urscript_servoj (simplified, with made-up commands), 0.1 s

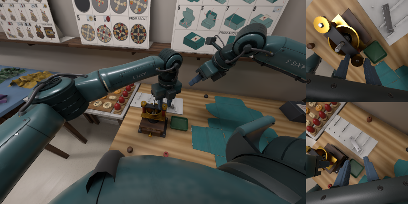R joints 133 90 -117 130 -91 75 25, 401 -329 273, 48 15 -87, 30 -96 0, 32. L joints 87 -18 -83 67 -96 96 89, 385 -183 186, 0 -1 -100, 7 -100 1, 33. Torso joints 443. Base. Head -20 46. Camera 105 -27 532, 66 -24 -72, -34 -94 0
right: servoj([2.3261, 1.5659, -2.0341, 2.2699, -1.5889, 1.3119, 0.4304])
right: rq_move(182)
left: servoj([1.5162, -0.3166, -1.4512, 1.1749, -1.6752, 1.6708, 1.5558])
left: rq_move(177)
set_torso([0.443])
set_base([0.000, 0.000, 0.0000])
set_head([-0.3433, 0.7976])

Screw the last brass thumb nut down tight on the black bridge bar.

left: servoj([1.5119, -0.3178, -1.4457, 1.1753, -1.6836, 1.6772, 1.9575])
left: rq_move(203)
set_base([0.000, 0.000, -0.0001])
set_head([-0.3418, 0.7977])
